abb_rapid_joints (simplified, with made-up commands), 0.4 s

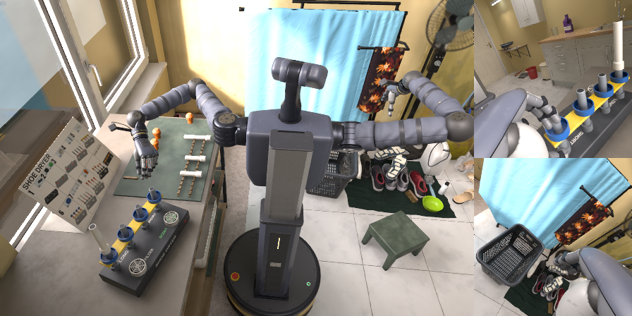R joints 36 117 -32 119 103 -50 16, 411 -460 262, 0 0 -100, 100 0 0, 96, tips 15 -12 123, 21 106 124, 4 106 125, -13 107 122, -28 104 102. L joints 89 28 91 115 -145 -66 104, -58 547 209, -50 8 -86, 62 73 -29, 34, tips 15 -22 124, 24 -71 125, 6 -71 125, -10 -40 66, -21 -39 60. Torso joints 648. Base. Camera -861 75 1113, 71 9 -70, 11 -99 -1
T_ROB_R: MoveAbsJ [36.3,117.2,-32.2,118.8,102.6,-49.9,16.4], v10, fine, tool0;
T_ROB_R: g_MoveTo 96.0;
T_ROB_R: Set_thumb [14.9,-12.0,123.1];
T_ROB_R: Set_index [21.1,105.6,124.2];
T_ROB_R: Set_middle [3.9,106.3,125.3];
T_ROB_R: Set_ring [-12.6,106.7,121.6];
T_ROB_R: Set_little [-28.2,104.4,102.2];
T_ROB_L: MoveAbsJ [89.1,28.4,91.4,115.4,-145.0,-66.3,104.0], v10, fine, tool0;
T_ROB_L: g_MoveTo 33.9;
T_ROB_L: Set_thumb [15.1,-22.0,124.0];
T_ROB_L: Set_index [23.7,-71.0,125.2];
T_ROB_L: Set_middle [6.1,-70.8,125.3];
T_ROB_L: Set_ring [-9.6,-40.1,66.0];
T_ROB_L: Set_little [-21.0,-39.1,59.6];
Set_torso [648.0];
Set_base [0.0,0.0,0.0];

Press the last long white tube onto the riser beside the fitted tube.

T_ROB_R: MoveAbsJ [36.2,117.2,-32.6,119.0,102.3,-49.4,16.6], v10, fine, tool0;
T_ROB_L: MoveAbsJ [91.5,21.2,95.1,110.9,-145.1,-80.7,100.5], v300, fine, tool0;
T_ROB_L: g_MoveTo 34.3;
T_ROB_L: Set_thumb [14.9,-22.1,124.0];
T_ROB_L: Set_index [23.1,-71.2,125.2];
T_ROB_L: Set_middle [5.6,-70.9,125.3];
T_ROB_L: Set_ring [-9.7,-40.0,66.0];
T_ROB_L: Set_little [-21.6,-39.2,59.0];
Set_torso [649.8];
Set_base [0.2,0.0,0.0];
